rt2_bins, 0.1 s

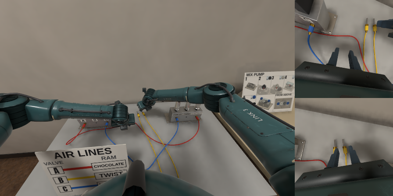R 620 -25 63, 40 18 -90, 43 -90 1, 31. L 473 89 90, 40 5 -92, 10 -99 -1, 31. Base. Camera 115 -8 578, 77 -7 -63, -9 -100 0

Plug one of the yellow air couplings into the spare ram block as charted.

0 128 128 124 128 128 128 184 128 128 128 128 128 128 184 128 128 128
